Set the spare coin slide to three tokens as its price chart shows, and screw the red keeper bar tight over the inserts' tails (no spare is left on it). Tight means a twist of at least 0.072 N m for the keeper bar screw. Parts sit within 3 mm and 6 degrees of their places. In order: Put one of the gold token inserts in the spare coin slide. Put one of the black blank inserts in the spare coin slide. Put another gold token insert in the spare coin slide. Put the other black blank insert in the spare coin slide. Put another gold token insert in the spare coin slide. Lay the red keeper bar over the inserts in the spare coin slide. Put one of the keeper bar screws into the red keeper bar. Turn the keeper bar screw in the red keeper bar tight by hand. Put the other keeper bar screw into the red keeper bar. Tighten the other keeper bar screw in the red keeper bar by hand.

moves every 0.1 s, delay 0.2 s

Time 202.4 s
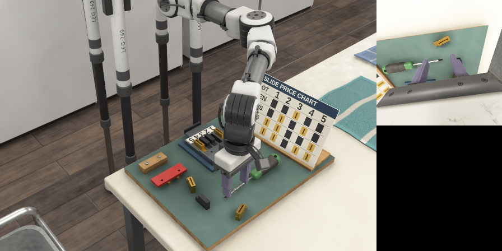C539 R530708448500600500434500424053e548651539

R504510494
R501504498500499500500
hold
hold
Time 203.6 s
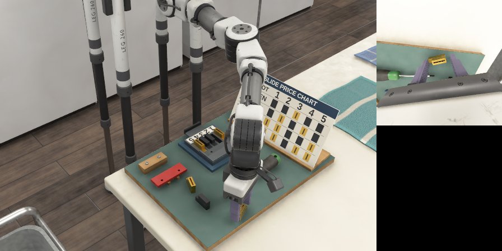C539 R532718440500600498449498414053e538657532

R500500500500500500460
R500501500500500500460
R500500500500500500460
R500500500500500500467
hold
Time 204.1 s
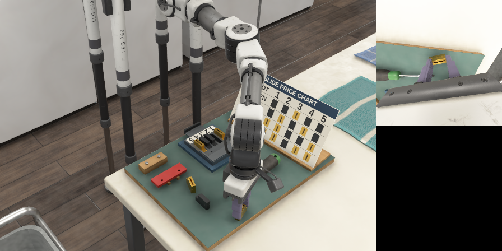C539 R532718440500600498449498414033e538657532

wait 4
R500490500
R499479502500502500500
R499472513500510500500
R499473527500520500500
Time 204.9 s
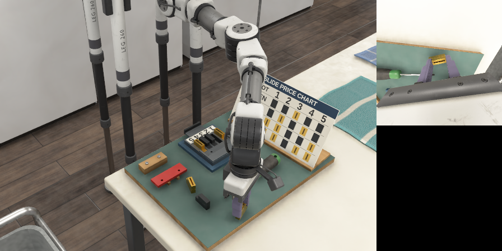C539 R532715440500600498449498414033e538656532

R499482542500530500500e544484534
R497492551501537500500e545489540
R495498555501540500500e542496542
R492499554500541501500e536498540
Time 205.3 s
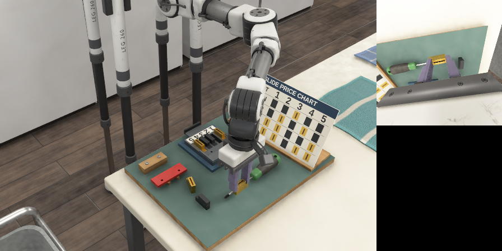C539 R531706454500600497423498436033e550650541

R488499554500541501500e531497540
R485498553499541501500
R484498551499541500500
R484498549500541500500e518502531
